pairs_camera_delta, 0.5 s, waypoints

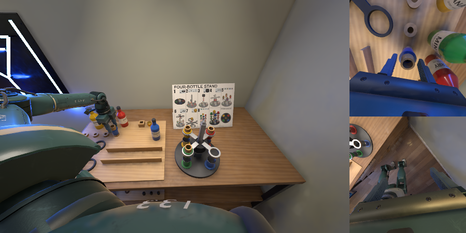R 381 93 103, 0 76 64, 87 32 -38, 110. L -384 66 719, 1 76 65, 8 -65 76, 53. Base. Head 30 40. Camera 597, 0 -77 -64

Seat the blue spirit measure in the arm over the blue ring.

R: position x=+0 y=+0 z=+0 | L: position x=+1 y=+1 z=+2 rotation rx=-0.2 ry=-0.2 rz=+0.1 grip=-27 | base forward=+0 left=+0 turn_left=+0.0 | head pan=-0.1 tilt=+0.0
